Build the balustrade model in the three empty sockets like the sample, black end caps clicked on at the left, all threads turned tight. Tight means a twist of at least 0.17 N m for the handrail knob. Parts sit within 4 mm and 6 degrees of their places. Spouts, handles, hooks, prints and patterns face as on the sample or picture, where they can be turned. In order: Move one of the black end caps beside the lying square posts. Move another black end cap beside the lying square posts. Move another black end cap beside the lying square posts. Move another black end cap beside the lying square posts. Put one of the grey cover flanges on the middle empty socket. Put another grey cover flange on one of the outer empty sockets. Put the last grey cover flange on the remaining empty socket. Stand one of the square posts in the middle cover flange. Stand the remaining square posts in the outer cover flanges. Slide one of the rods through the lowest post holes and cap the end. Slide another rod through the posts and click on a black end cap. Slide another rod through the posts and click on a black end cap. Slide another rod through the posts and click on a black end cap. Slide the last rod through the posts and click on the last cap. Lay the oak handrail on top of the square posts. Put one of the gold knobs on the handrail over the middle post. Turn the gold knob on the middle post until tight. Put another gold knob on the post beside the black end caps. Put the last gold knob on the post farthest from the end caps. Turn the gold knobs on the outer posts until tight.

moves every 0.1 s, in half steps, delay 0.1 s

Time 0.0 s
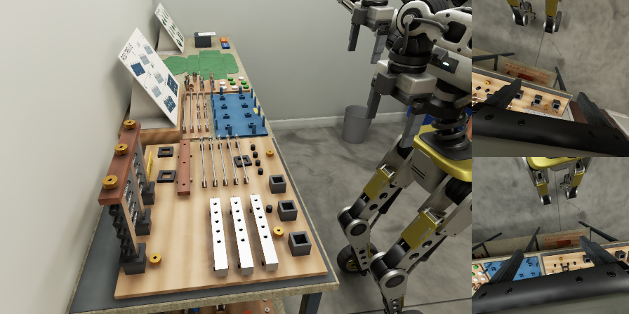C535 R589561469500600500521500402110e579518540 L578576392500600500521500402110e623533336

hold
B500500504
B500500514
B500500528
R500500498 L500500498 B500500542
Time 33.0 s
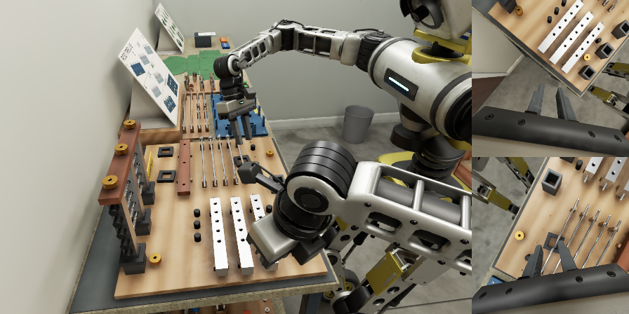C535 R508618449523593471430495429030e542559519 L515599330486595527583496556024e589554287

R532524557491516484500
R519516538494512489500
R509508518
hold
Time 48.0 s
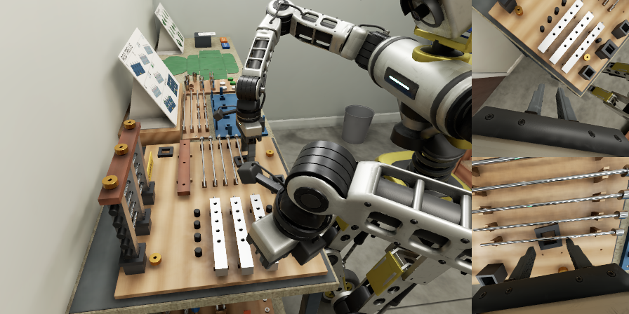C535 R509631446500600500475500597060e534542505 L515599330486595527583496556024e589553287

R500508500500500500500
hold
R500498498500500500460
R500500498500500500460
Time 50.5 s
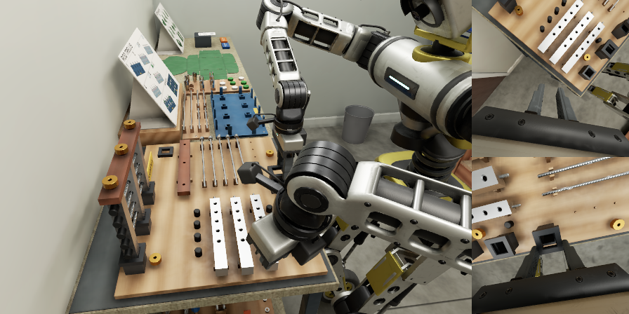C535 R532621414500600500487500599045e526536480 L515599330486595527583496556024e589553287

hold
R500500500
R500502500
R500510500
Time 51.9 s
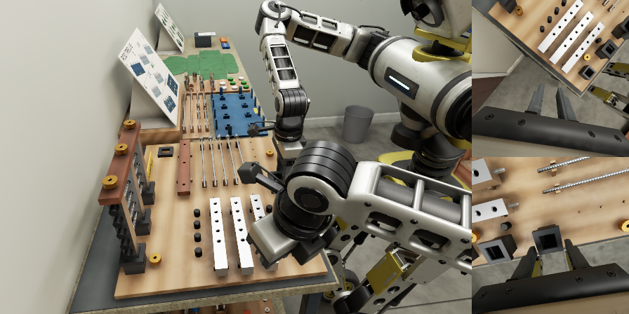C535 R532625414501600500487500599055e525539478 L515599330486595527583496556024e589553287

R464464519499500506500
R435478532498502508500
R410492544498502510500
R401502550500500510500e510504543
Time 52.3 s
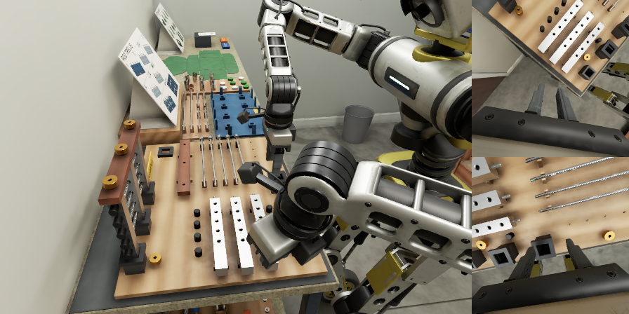C535 R522619419496600499488500599060e527536484 L515599330486595527583496556024e589553287

R398508554500500510500e509508536
R398508554500502512500e508512532
R398508552498502512500e505518527
R396508551497500514500e504518523
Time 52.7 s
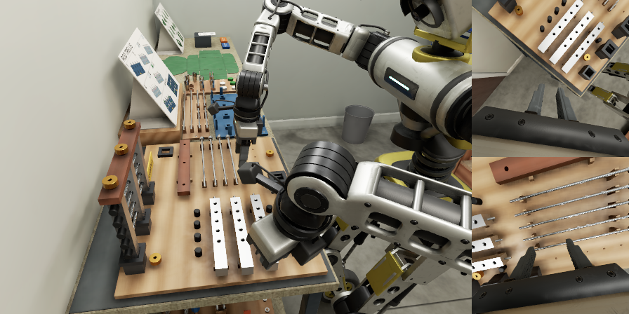C535 R500620430488599499488500599060e529538493 L516599330486595527583496556024e589554287

R396508551499500514500e501516515
R398508552500502512500
R398506552500502512500
R398506552498500512500
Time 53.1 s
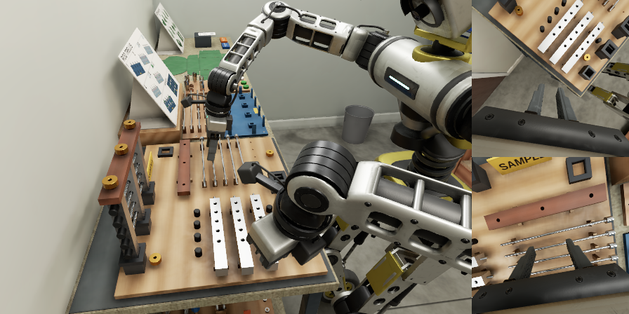C535 R478622440480598498489500599060e529542496 L515599330486595527583496556024e589553287

R398506552497500514500
R398506552499502514500
R401506548500502512500
R410506544498500510500
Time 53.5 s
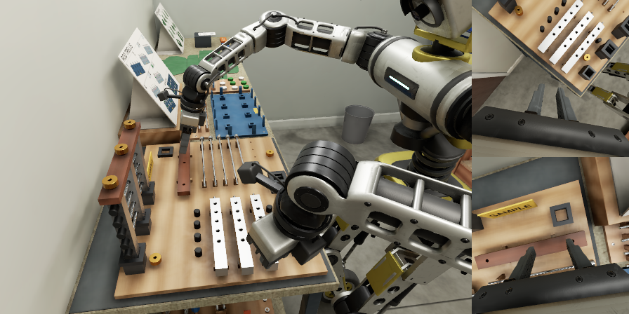C535 R457623452471596497490500599060e528548495 L515599330486595527583496556024e589553287

R431504531498500510500
R453502522
R476500508499500504500
hold
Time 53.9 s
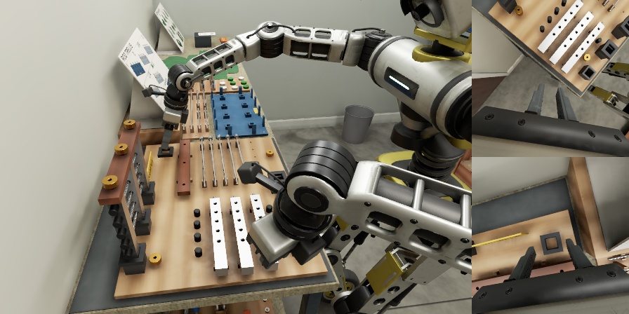C535 R443624458467594496490500599060e525554490 L515599330486595527583496556024e589553287

hold
R500500500
R500504500
R500518498
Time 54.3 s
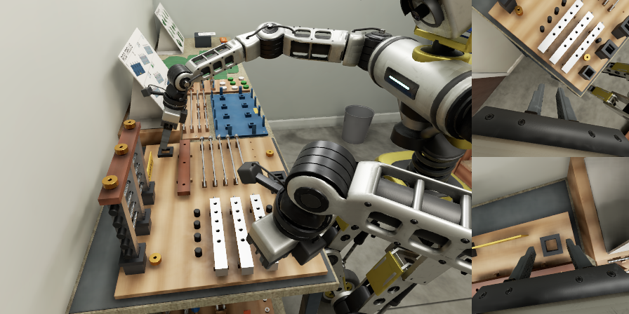C535 R443624458466594496490501599060e525555489 L515599330486595527583496556024e589553287

R500534498502500500500
R500542498
R500538500
R500524502
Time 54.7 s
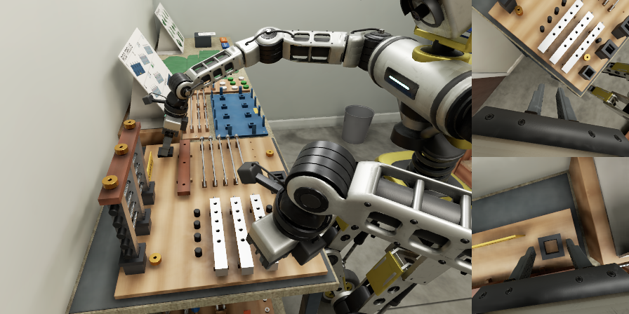C535 R443631458466594497490500599060e525558488 L515599330486595527583496556024e589553287

hold
hold
R500500498500500500460
R500500500500500500460
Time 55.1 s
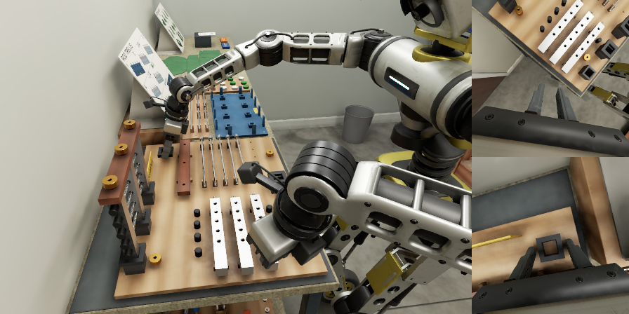C535 R443633458466594497490500599060e525560487 L515599330486595527583496556024e589553287

R500500500500500500460
R500500500500500500490
R500496500500500500490
R500478498500500500490
R503460494500498500500
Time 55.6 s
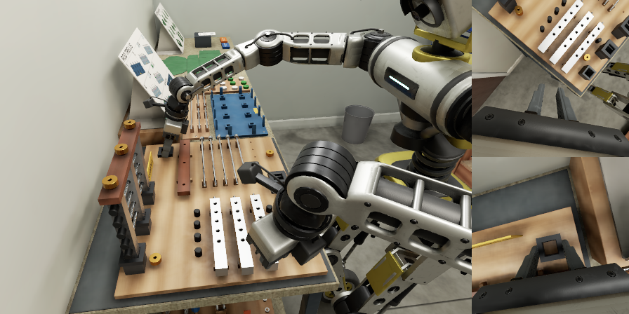C535 R443632458466594497490500599045e525560487 L515599330486595527583496556024e589553287

R521448477500488500500
R539448457500478500500e513450527
R560460434500470500500
R572476422500464500500
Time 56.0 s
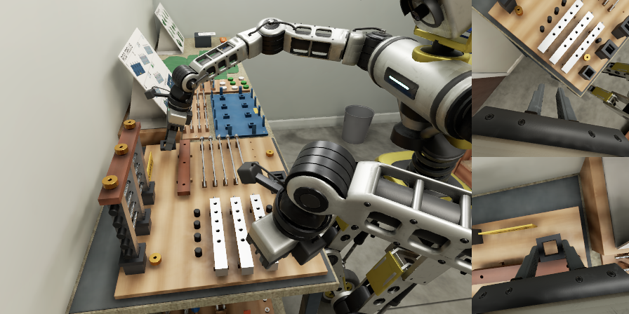C535 R449622451466594493479500598045e526552491 L515599330486595527583496556024e589553287

R575484417500462500500
R575486417500460498500
R577486415500460498500
R577484415500460500500
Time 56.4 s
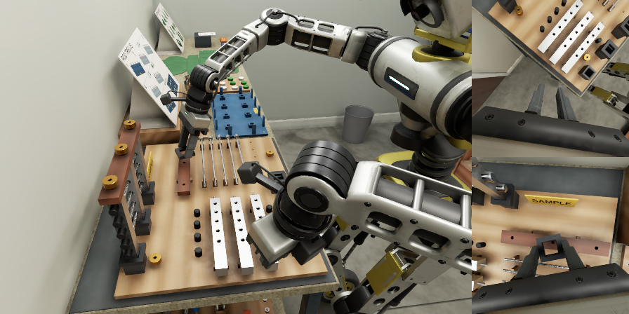C535 R465619434470594484452499588045e528546494 L515599330486595527583496556024e589553287

R577484417498460500500
R577486417498460498500
R577490417500462498500
R577492415500462500500e492486466
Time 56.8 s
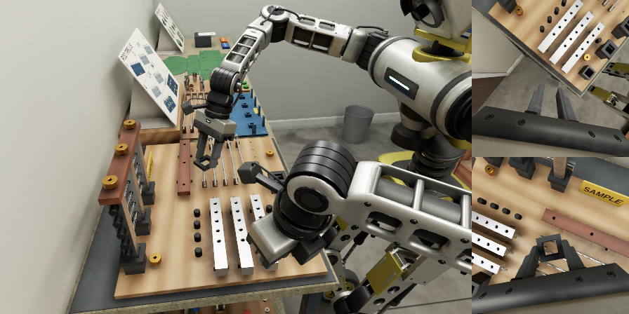C535 R482615416476594476429500570045e527544492 L515599330486595527583496556024e589553287

R577498417500460500500e491490462
R577502419498460500500e490498457
R579508419498460500500
R579510417500460500500
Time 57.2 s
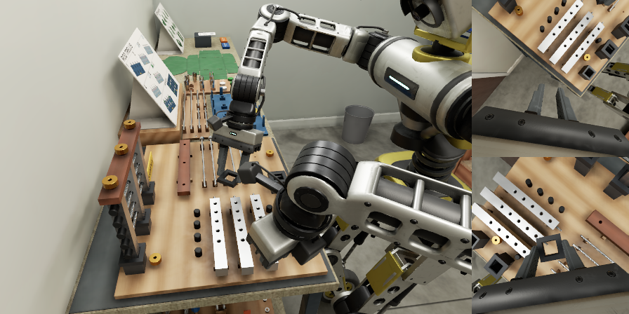C535 R498615399483594470412499547045e526542483 L515599330486595527583496556024e589553287

R579510417500462500500
R577510417500462500500
R579510419500460498500
R579510419500460498500
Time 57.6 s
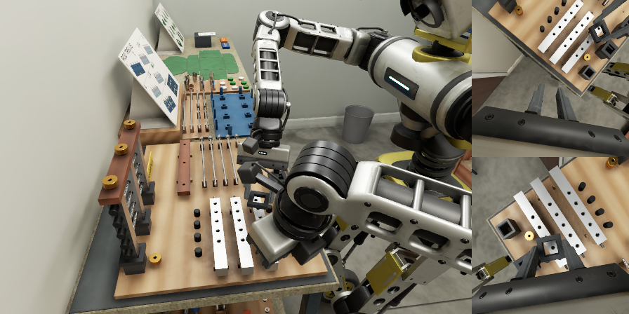C535 R516618382493594467402499520045e524544471 L515599330486595527583496556024e589554287

R574508423498462500500
R569508430498466500500
R553506445498474500500
R538506462500482500500
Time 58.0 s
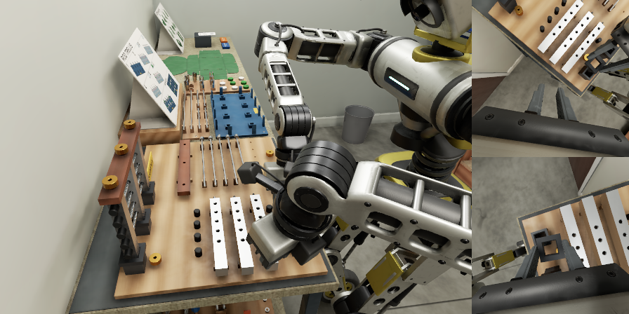C535 R531619366502594466400500493045e524548456 L515599330486595527583496556024e589554287

R518502481
hold
hold
hold
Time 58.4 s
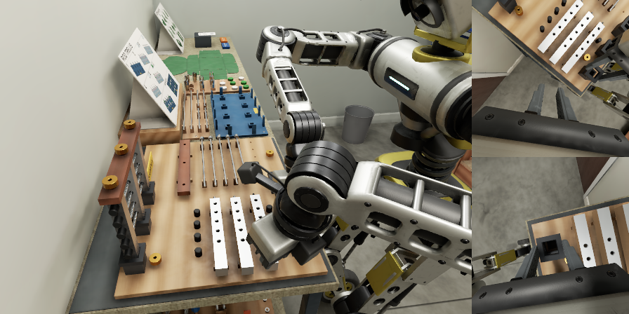C535 R535620363504594466401500488045e525549451 L515599330486595527583496556024e589554287

hold
R500510500e500500498
R500520502e500502498
R500524500
R500520500500500500510
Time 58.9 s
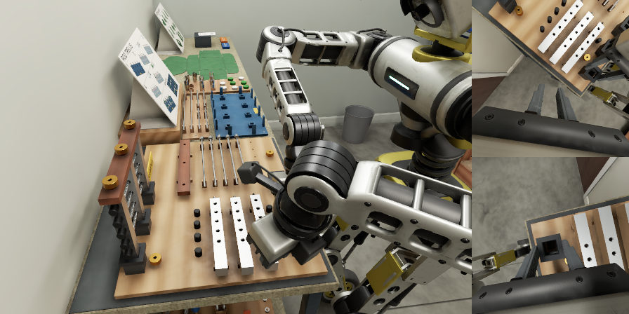C535 R535622363504594466401500488045e525549450 L515599330486595527583496556024e589553287

hold
hold
R500500500
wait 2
R500480502 L498506512496504499514
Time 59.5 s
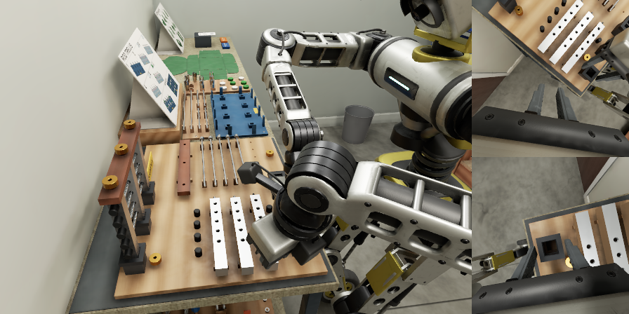C535 R535624363504594466401500488055e525551450 L515599330486595527583496556024e589554287

R496460509 L493514527491510496500
R485454536500506500500 L487526544483514495500
R473460564500510498500 L483532558477518493500
R465466587500514498500 L481536568475522493500
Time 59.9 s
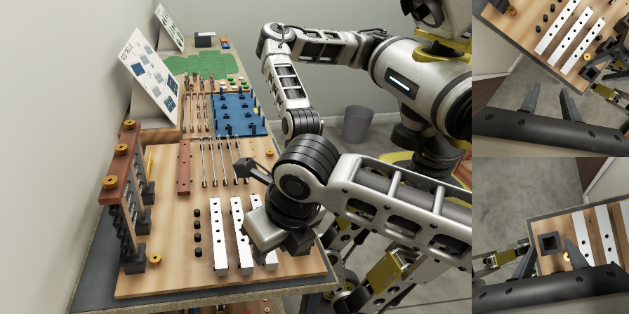C535 R533618366503594466401500489055e525547454 L514602335490597521586498551038e583553290

R459472598502516498500 L479538569473522493500
R458476602502518498500 L480538570473522493500
R456476602503518496500 L480538570473522493500
R458478604503518496500e520484598 L478536571473522493500
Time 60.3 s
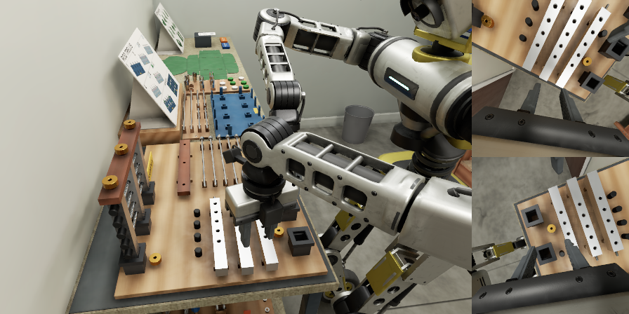C535 R525612385501594466400501501055e524542474 L510610350498600503593501537038e564553300

R458476604502516498500 L479536569473522493500
R458476604502516498500 L479534565475522493500
R456478603503518496500 L482530560478520496500
R456478602503518496500 L485524546484514497500
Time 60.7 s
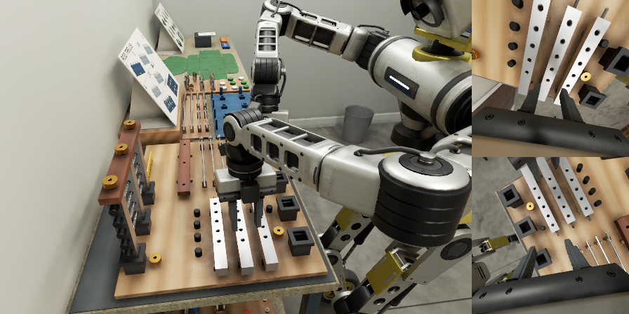C535 R515606408498595467401502513055e529540495 L505617364503599483598501521038e548553318

R458476602502518498500 L490516531488510498500
R459476598502516498500e544498566
R462478590502516498500e541498553 L499502504498502500500
R470484570502512498500e531500539 L500500500
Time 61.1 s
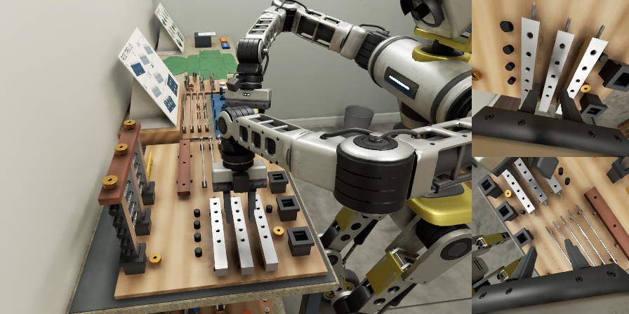C535 R506602429496595469404504526055e538541511 L503621372503596474599500513038e543555329

R481490547502508498500
R489496524
R497498507
hold
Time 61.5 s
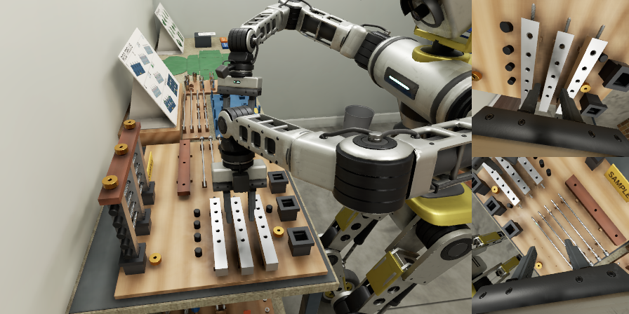C535 R501599440495595470405505532055e543541517 L503621372503596474599500513038e543555329

hold
L500518500
L500536498502500500500
L500544498
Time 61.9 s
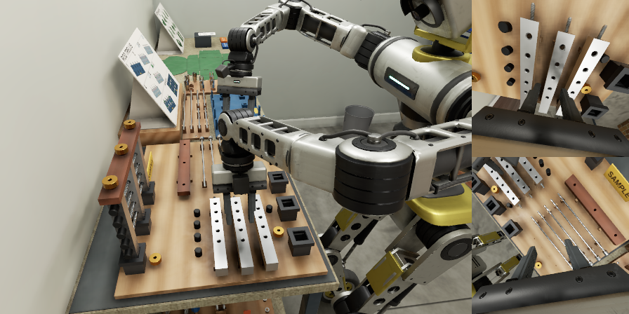C535 R501599440495595470405505532055e543541517 L503623372503596474599500513038e542556329

L500538498
L500524502
hold
hold
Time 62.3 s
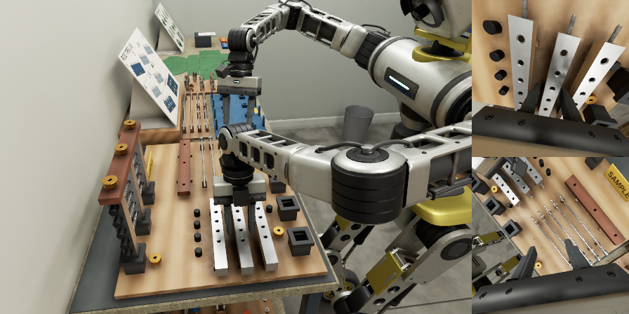C535 R501599440495595470405505532055e543541517 L503630372503597474599500513038e542560329

L500500500500500500462
hold
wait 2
L500496500
L500478500
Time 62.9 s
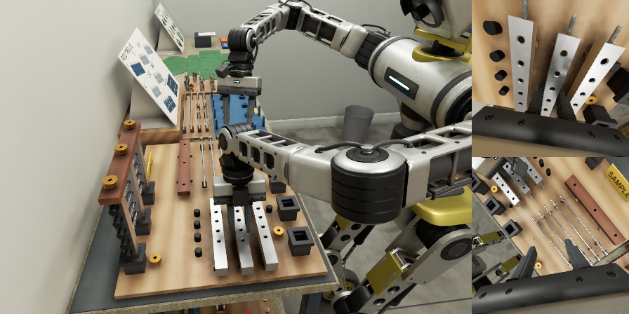C535 R501599440495595470405505532055e543541517 L503630372503597474599500513024e542560329

L502458500504500501500
L507442505514500501500
L512436511524500503500
L514440513532500504500
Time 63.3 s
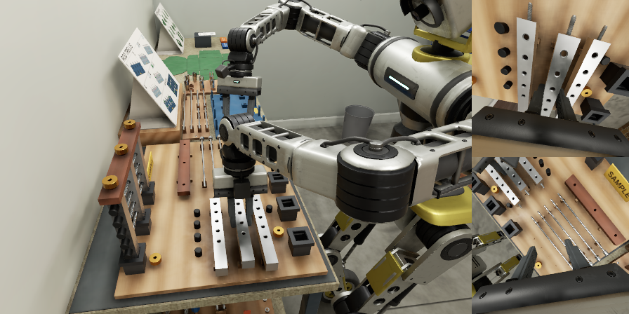C535 R501599440495595470405505532055e543541517 L503623372503598479599500513024e544556326

L518450514536500503500
L517458516538500503500e535496446
L519460516538500503500e537500448
L519460516538500505500e538506450
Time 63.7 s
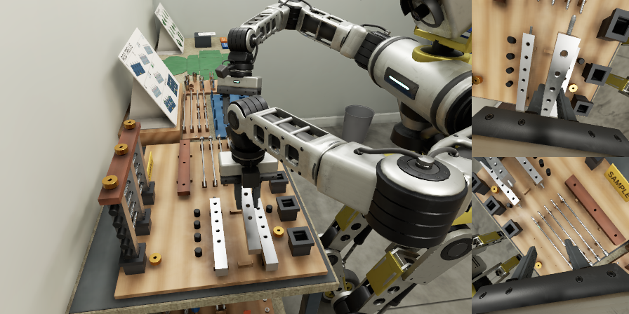C535 R501599440495595470405505532055e543541517 L507612375500600504599500513024e550554315

L519460516540500506500e540512453
L519460516540500504500e539512459
L518460514538500503500
L520464514538500503500
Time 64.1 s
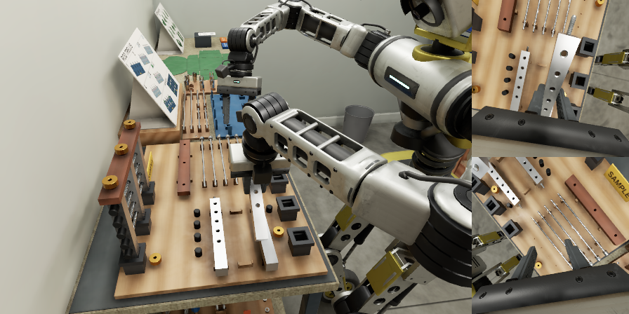C535 R501599440495595470405505532055e543540517 L511603378496594533599500513024e559556305

L521466516540500504500
L524470515540500504500
L526474515538500505500
L526480515538500505500
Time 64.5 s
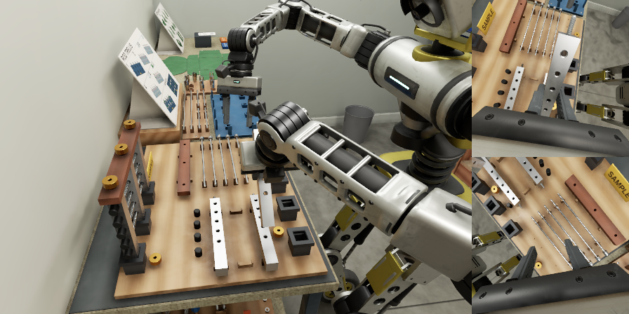C535 R501599440495595470405505532055e543541517 L515596382493581558599500513024e568560298

L528484515538500503500
L530488516540500504500
L531490516540500504500
L534496515538500505500
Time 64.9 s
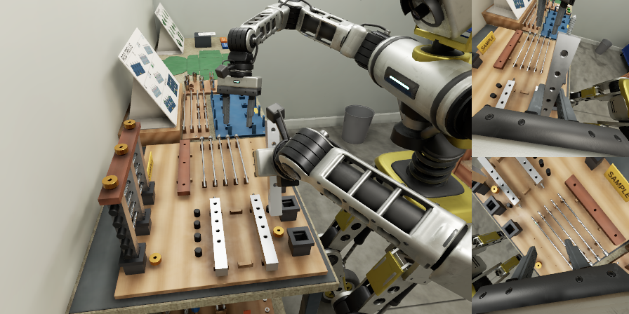C535 R501599440495595470405505532055e543541517 L521593385490561578599500513024e578566292

L534500513538500505500
L532504512536500503500
L528506512532500502500
L523504508522502502500
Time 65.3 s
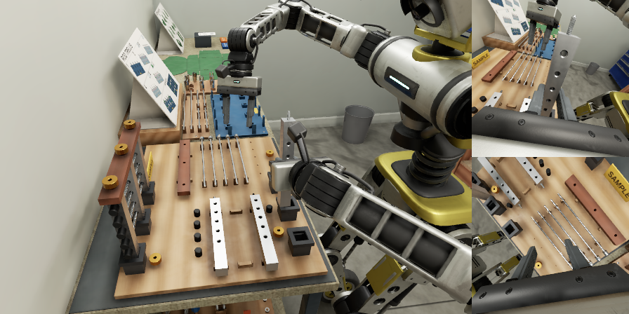C535 R501599440495595470405505532055e543541517 L528593388488537592599500513024e588573289

L513502505514500503500
hold
hold
hold
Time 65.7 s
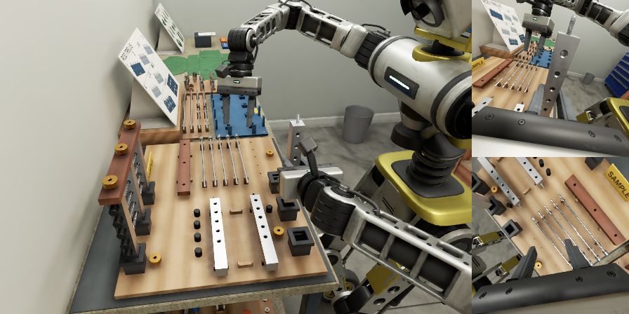C535 R501599440495595470405505532055e543541517 L531594389487526596599500513024e592576289

L502506500
L504514503502502500500
L502518502
L500516500
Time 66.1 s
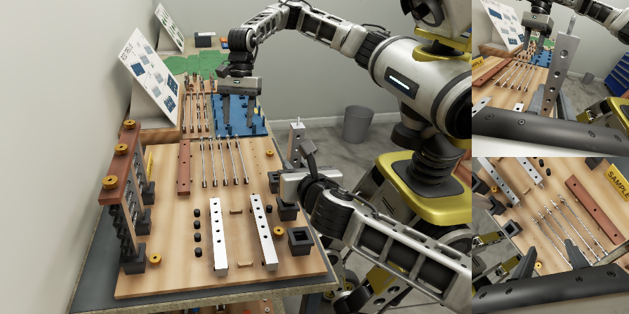C535 R501599440495595470405505532055e543541517 L531596390488525596599500512024e592577289

L500516498
L500516500
L500516500
L500514500
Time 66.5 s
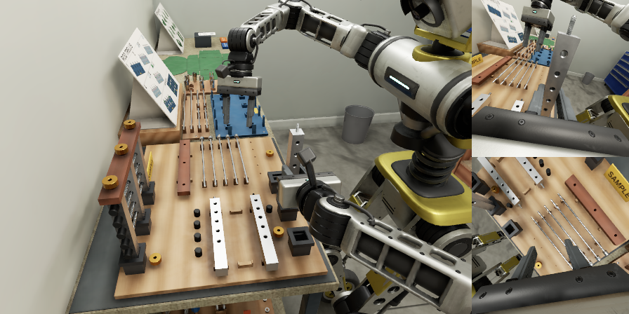C535 R501599440495595470405505532055e543541517 L531599390488525596599500512024e592578289

L500510500
hold
hold
hold
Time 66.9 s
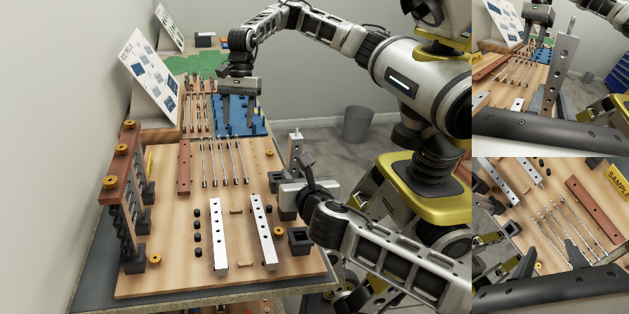C535 R501599440495595470405505532055e543541517 L531601390488526596599500513024e592579290

hold
hold
L502496502
hold
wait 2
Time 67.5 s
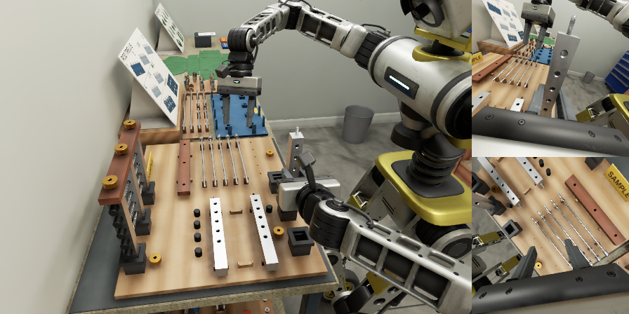C535 R501599440495595470405505532055e543541517 L531601390488526596599500513024e592579290

L500512502e498500500
L500526502
L500532502
L502530502500500500510
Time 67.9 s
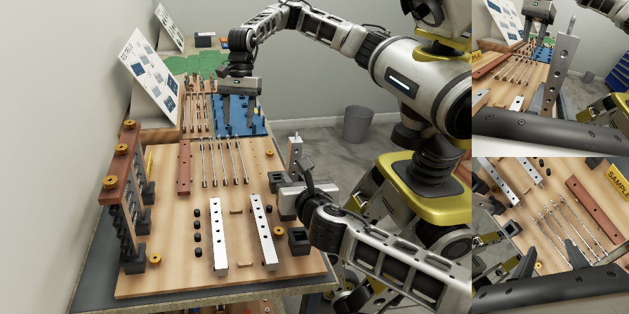C535 R501599440495595471405505532055e543541517 L531604390488526596599500513024e592579290

L502518502
hold
hold
hold
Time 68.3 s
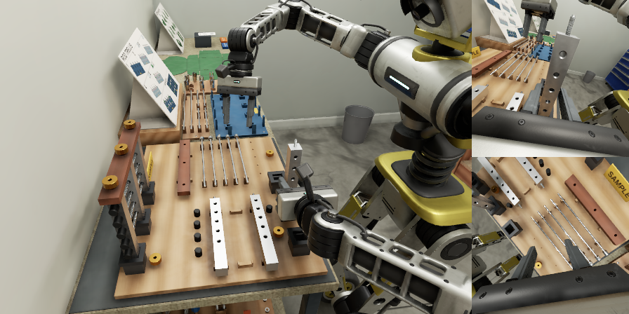C535 R501599440495595470405505532055e543541517 L531607390488526596599500513034e592581290

hold
hold
hold
L498502498
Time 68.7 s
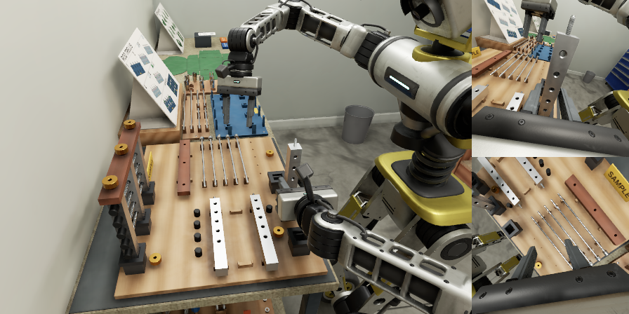C535 R501599440495595470405505532055e543541517 L531607390488526596599500513034e592581290

hold
hold
hold
hold
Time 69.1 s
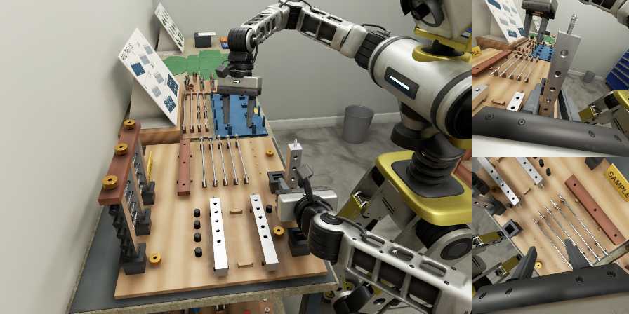C535 R501599440495595470405505532055e543541517 L531608390488526596599500513034e592581290

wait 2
R495506483496496501483 L503496484498500500500
R491514462491492504500 L502494468496500499500
R486524436485488505500 L499496463488500498500
R481530417481482504500 L495500473478500498500
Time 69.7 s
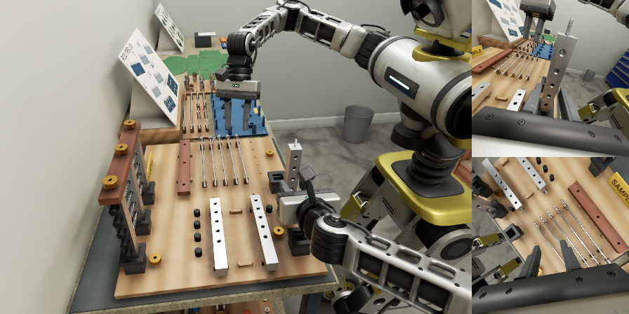C535 R500601435494594466404504528038e541542515 L532607385488528595599500513034e594579289

R478534404478480506500 L493502484470500496500
R477536400478478508500 L490504490466500496500
R477534398476478508500 L489504494464500495500
R477534398476478508500e466544443 L489504496464500495500
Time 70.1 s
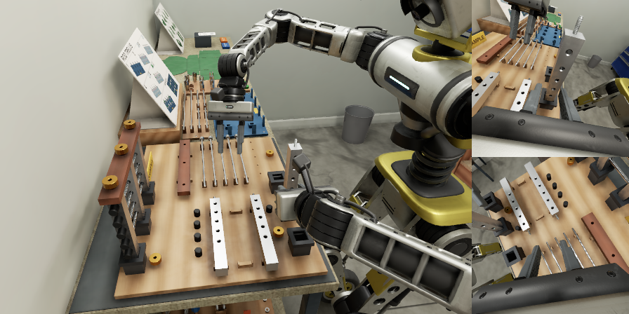C535 R496608415497587452401504513038e533548505 L530607382489549587599500513034e592574288

R479534400476478508500e467548437 L487504495464500497500
R479534400476478508500e474552434 L487504495464500497500
R480534404476480508500 L487504495464500495500
R480530413478482506500 L487504495464500495500
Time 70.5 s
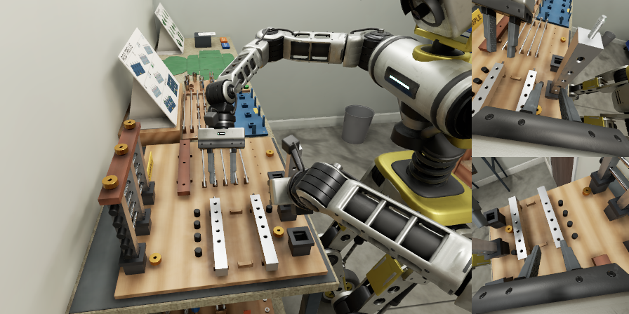C535 R492616393502578437400500496038e526559491 L527608381491570571599500512034e584570290

R484522434485486505500 L485508495464500495500
R490516455489490504500 L483512495464498497504
R494508478 L479516494464498497500e447480531
L474520495466500497500e447482534
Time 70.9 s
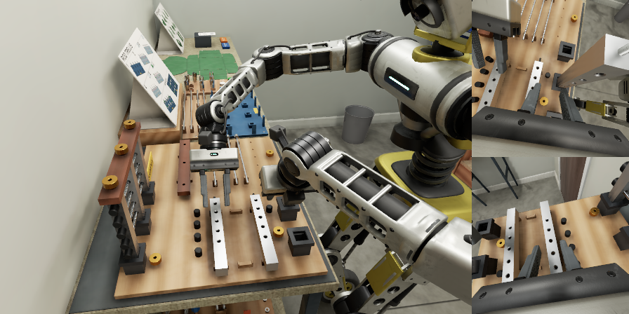C535 R489620380506571430401496487038e524569479 L524610380493586550599500513038e573566295

L468534496468500496500e445490540
L464544497470500496500e449500541
L468542498478500498500e461502535
L476532499486500499500
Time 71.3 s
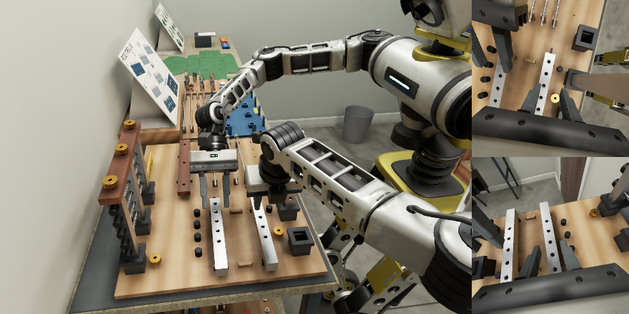C535 R489620380506571430401496487038e524569479 L517618379496595529599500513038e562564303

L486518499
hold
hold
hold
hold
